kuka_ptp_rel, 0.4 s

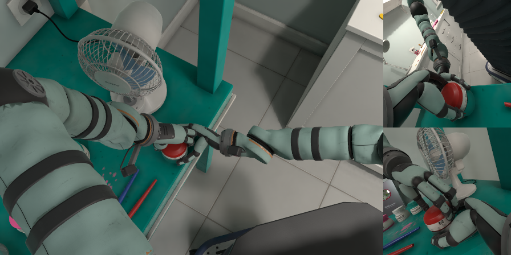R joints 43 6 -80 53 -132 -18 -95, 403 176 20, -23 92 -32, 97 24 0, 56, tips 13 6 105, 18 75 105, 4 75 105. L joints 93 46 -142 97 43 22 10, 403 174 53, 10 -2 -100, 4 100 -2, 55, tips 13 -4 105, 18 -72 105, 3 -72 105. Torso joints 305. Camera 121 209 844, 37 -10 -92, -25 -97 0

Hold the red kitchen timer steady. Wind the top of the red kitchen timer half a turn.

R: PTP_REL {A1 -0.07, A2 0.16, A3 0.14, A4 0.32, A5 -0.01, A6 0.16, A7 -0.21}
R: GRIP(41.3)
R: SET_thumb({thumb_x -0.6, thumb_y 3.2, thumb_z -0.8})
R: SET_index({index_x -0.8, index_y -1.2, index_z -0.1})
R: SET_middle({middle_x -0.8, middle_y -1.1, middle_z -0.8})
L: PTP_REL {A1 0.59, A2 -4.02, A3 -1.00, A4 -7.24, A5 -27.93, A6 13.13, A7 5.25}
L: GRIP(40.1)
